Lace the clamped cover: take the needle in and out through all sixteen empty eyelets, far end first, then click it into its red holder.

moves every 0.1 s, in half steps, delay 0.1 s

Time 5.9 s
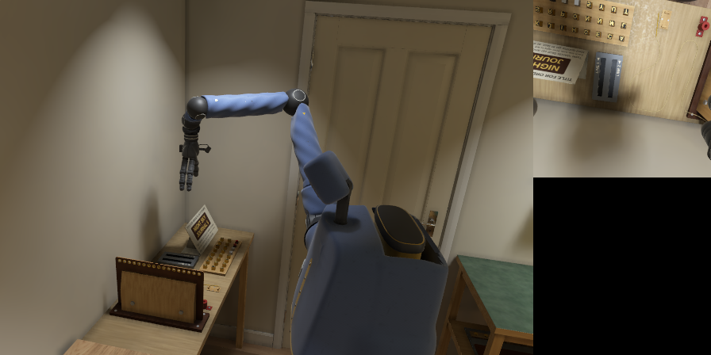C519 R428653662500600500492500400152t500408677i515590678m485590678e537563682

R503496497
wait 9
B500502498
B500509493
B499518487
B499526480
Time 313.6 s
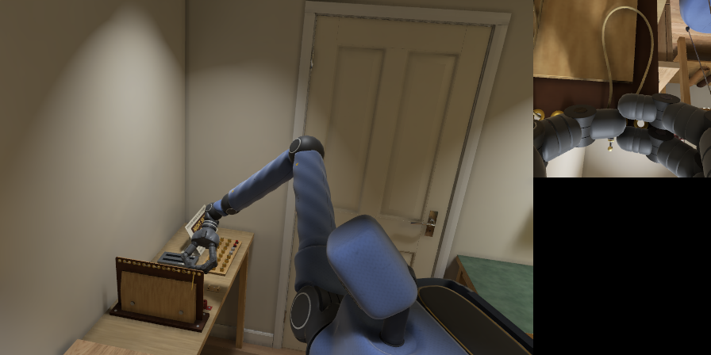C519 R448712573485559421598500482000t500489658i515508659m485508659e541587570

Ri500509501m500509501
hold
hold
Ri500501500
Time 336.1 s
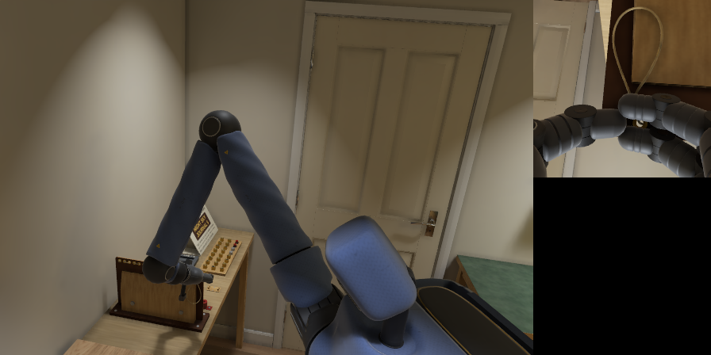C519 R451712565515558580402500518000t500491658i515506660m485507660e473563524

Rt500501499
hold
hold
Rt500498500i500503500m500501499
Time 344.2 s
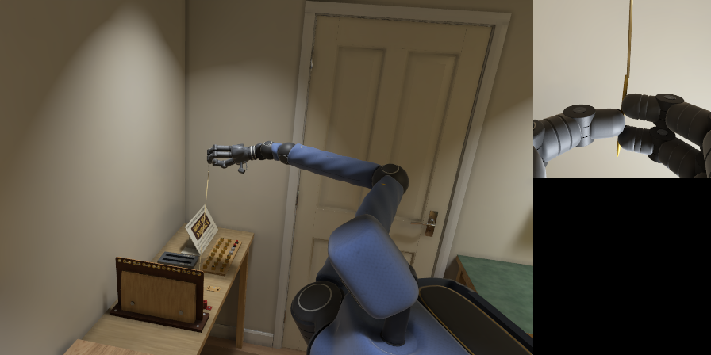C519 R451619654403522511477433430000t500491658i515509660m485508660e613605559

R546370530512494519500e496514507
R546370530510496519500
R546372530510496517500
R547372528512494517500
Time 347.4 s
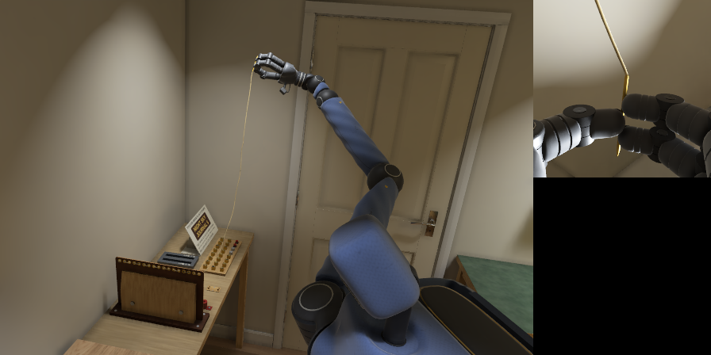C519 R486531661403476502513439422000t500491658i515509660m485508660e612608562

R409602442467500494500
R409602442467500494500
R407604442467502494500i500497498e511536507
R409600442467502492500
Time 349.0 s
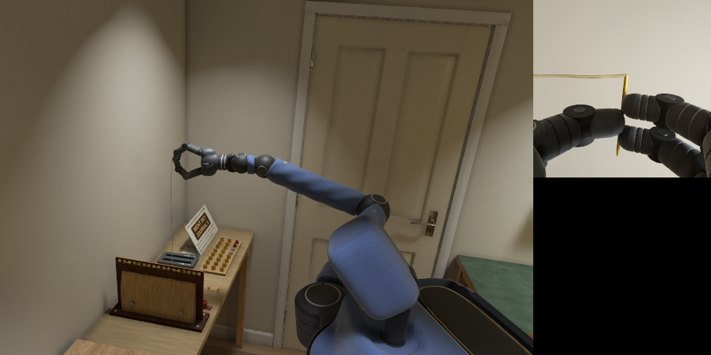C519 R418626617401510504491405529000t500491658i515509660m485508660e605640574

R499634477421464478500
R503640478417462477500
R503638478419462476500
R503630480425464479500
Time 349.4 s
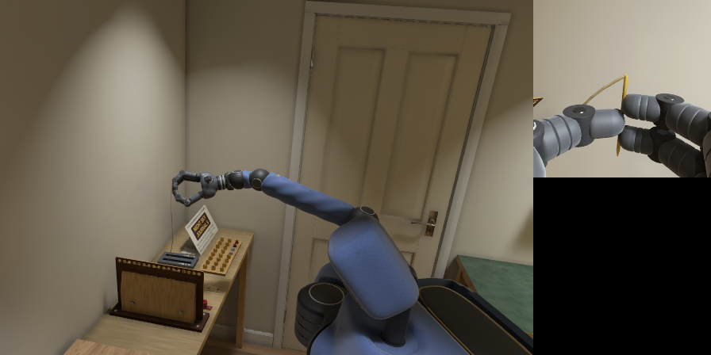C519 R419656612407517469465440572000t500491658i515509660m485508660e597656578

R501618480433468481500e439562520
R507612481438470483500e443560515
R514614477444472484500
R525618475454478486500
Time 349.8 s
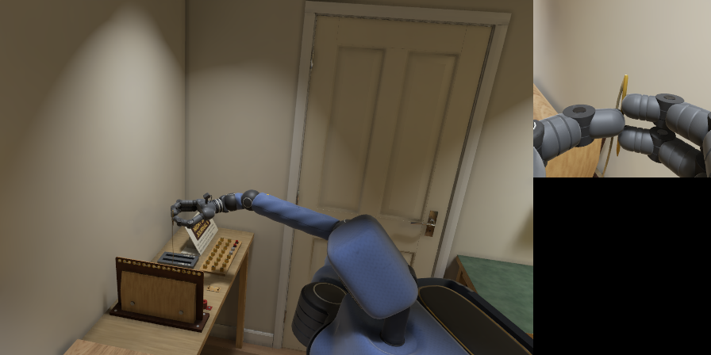C519 R420678608416508446445478581000t500491658i515509660m485508660e589667580

R537618474467484490500i500498499
R550612471481490495500
R562606468492496498500
R565602469499498498500
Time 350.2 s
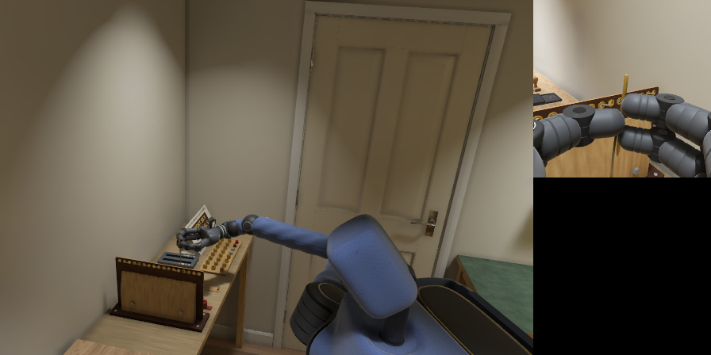C519 R431707601422499437437500578000t500491658i515509660m485508660e591686576

R565602469
R563602470e533514483
R558594473e529510484
R551582478
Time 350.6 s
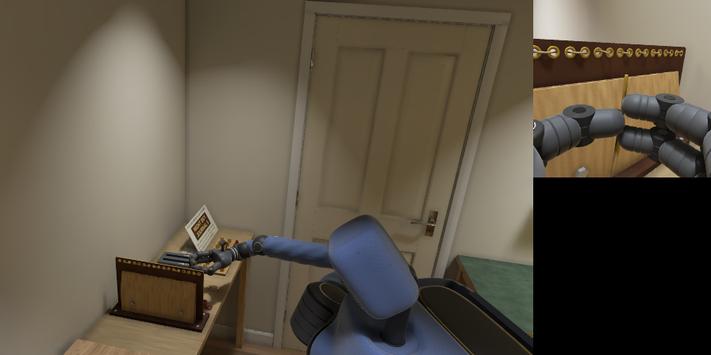C519 R444728595423499437437500577000t500491658i515509660m485508660e601691571

R541570483
R532558487
R525544492
R518530494
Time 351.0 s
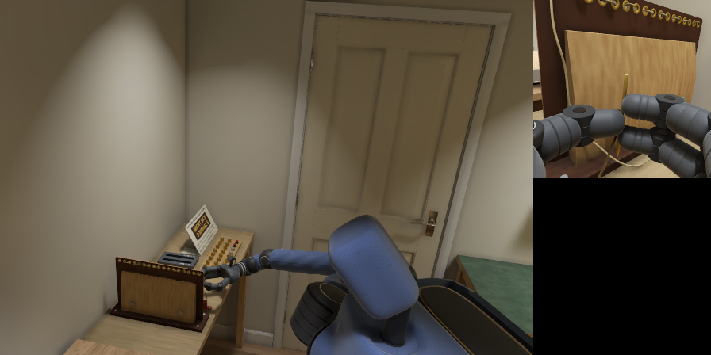C519 R452742592423499436436500577000t500491658i515509660m485508660e604693569

R512520495
R505512497
hold
hold
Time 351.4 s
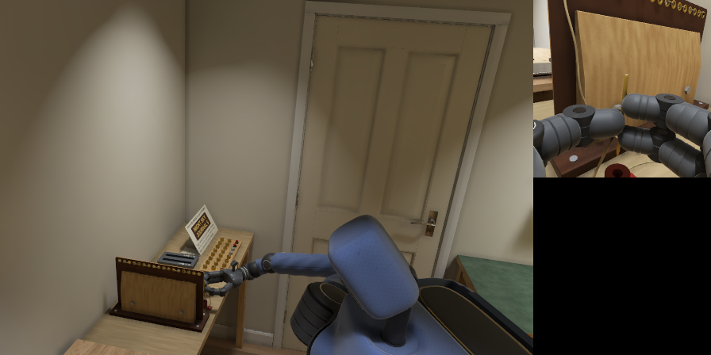C519 R454745592423500436436500577000t500491658i515509660m485508660e605693569

hold
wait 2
R497498497
hold
hold
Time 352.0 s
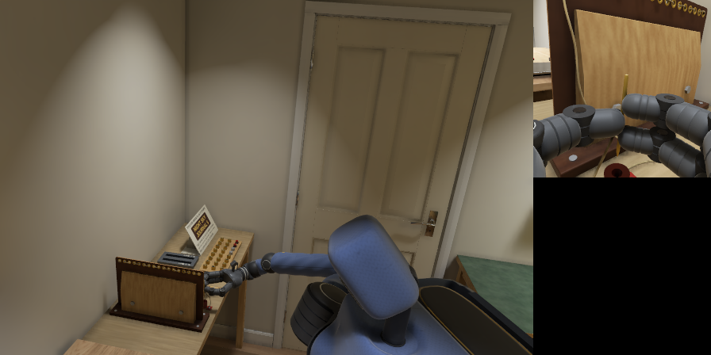C519 R453745592423500436436500577000t500491658i515509660m485508660e604693569

hold
R499506498
R497516497
R497520497
R497522497
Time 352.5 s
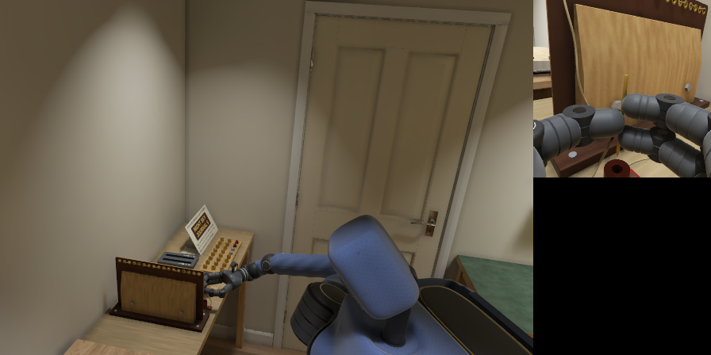C519 R453748592423500436436500577000t500491658i515509660m485508660e603695569

R499522498
R499518498
R499514498
R499510496
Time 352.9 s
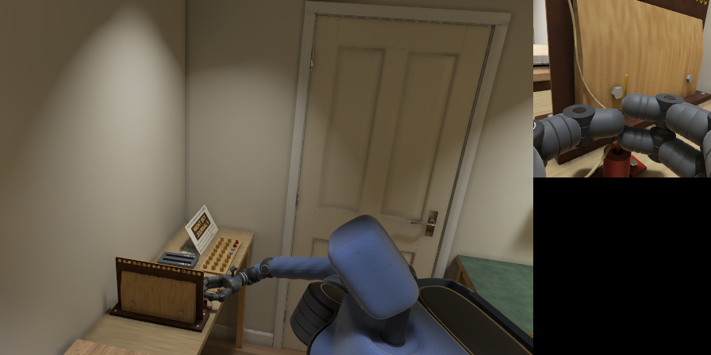C519 R453752592423500436436500577000t500491658i515509660m485508660e602696569

R499506496
hold
R497498497
hold
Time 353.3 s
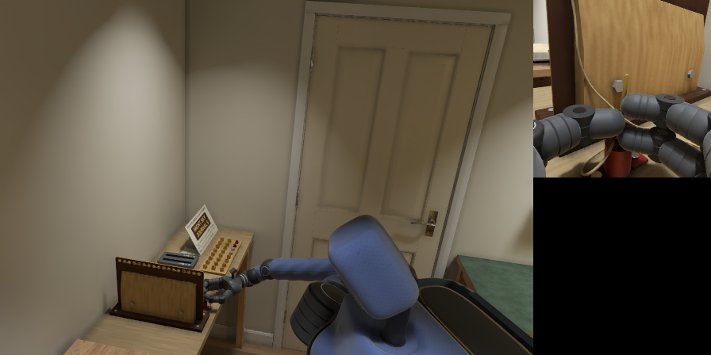C519 R453754592423500436436500577000t500491658i515509660m485508660e602696569

hold
Rt500500499i500500499m500501499
Rt500495500i500505500m500506500
Rt500491501i500507500m500509501
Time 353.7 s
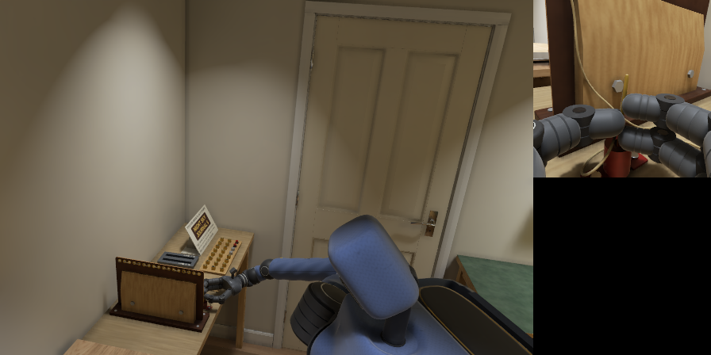C519 R453754592423500436436500577000t500490658i515510660m485509659e601696569

Rt500492501i500507501m500508501
Ri500504500
hold
hold
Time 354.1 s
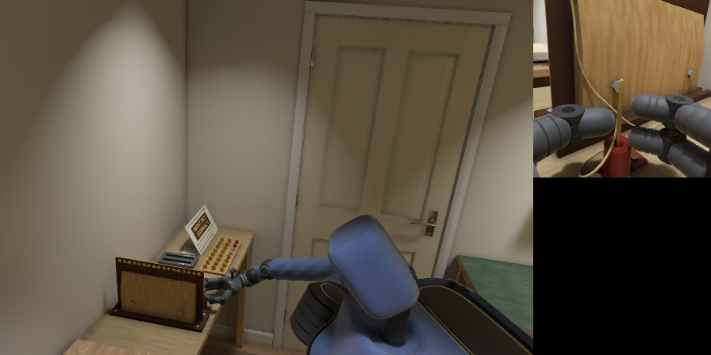C519 R453754592423500436436500577012t500482659i515516660m485517660e601697569

hold
hold
R499496498
R499486498
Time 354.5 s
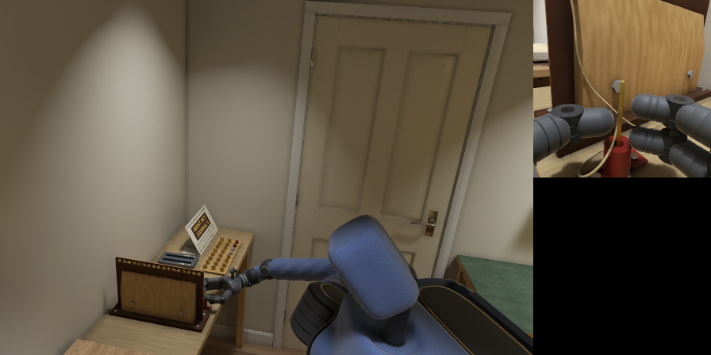C519 R453754592423500436436500577013t500482659i515517660m485517660e601697569

R500474498
R501464496
R501454496
R499450496
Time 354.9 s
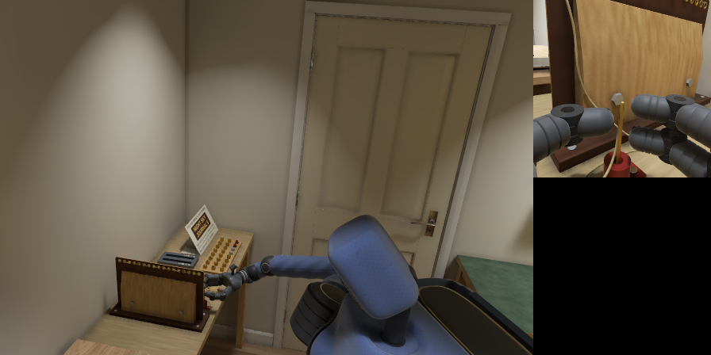C519 R453747592423500436436500577013t500482659i515517660m485517660e604694569

R499452498
R500460498e501488502
R500470498
R499484498
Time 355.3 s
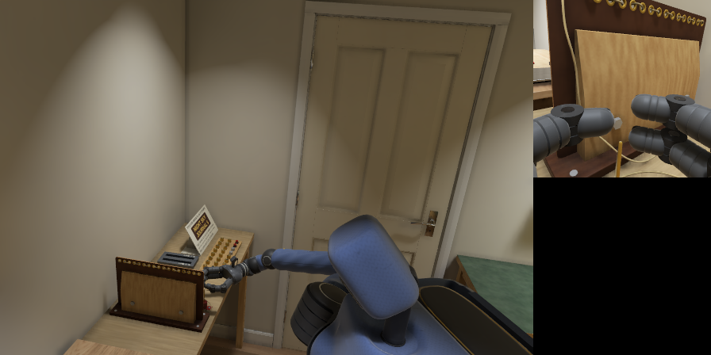C519 R453739592423500436436500577013t500482659i515517660m485517660e606691568

R499494498
hold
hold
R503498488
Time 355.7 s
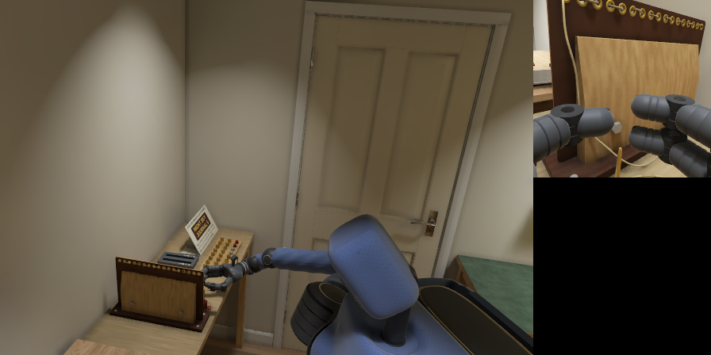C519 R453738592423500436436500577013t500482659i515517660m485517660e607691568

R507498481
R508500475
R508502475
R506506485
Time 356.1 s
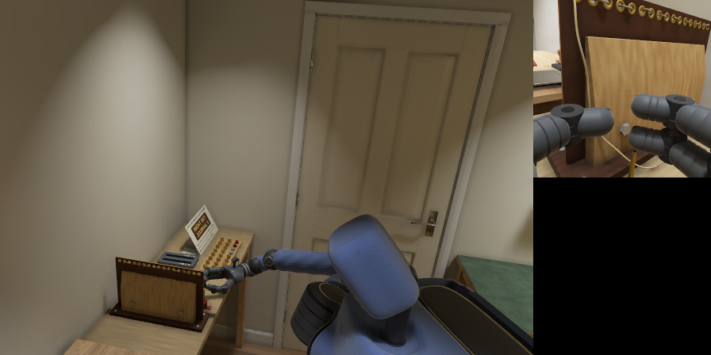C519 R455739587423500436436500577013t500482659i515517660m485517660e610692566

R501508494
R499510498
R499510498
R499512498
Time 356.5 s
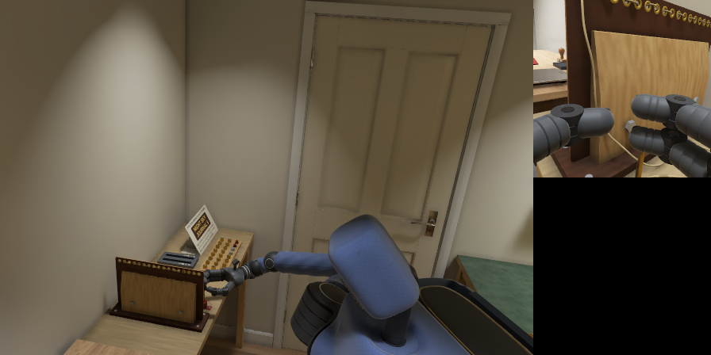C519 R456740587423500436436499577013t500482659i515517660m485517660e610692566

R499514498
hold
hold
hold
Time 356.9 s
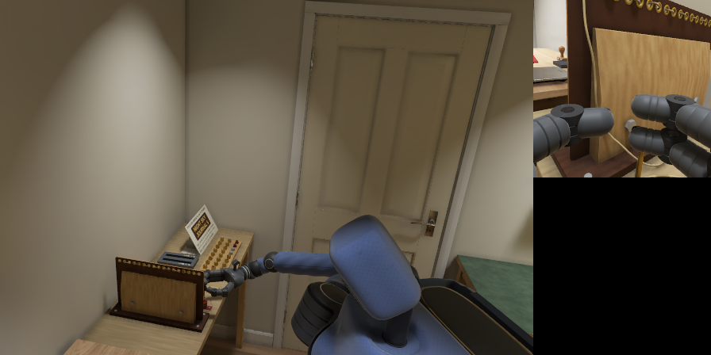C519 R455740587423500436436498577012t500482659i515517660m485517660e609692567

R500502500
R500492500
R496488507
R492484515
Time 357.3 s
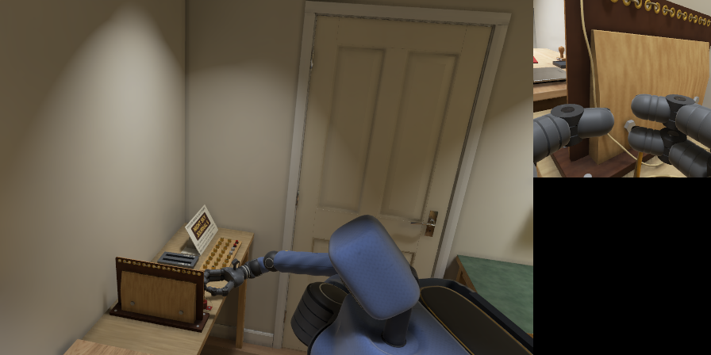C519 R455739588423500436436500577012t500482659i515517660m485516660e609692567

R489486518m500501501
R489492518m500501500
R493496511
hold
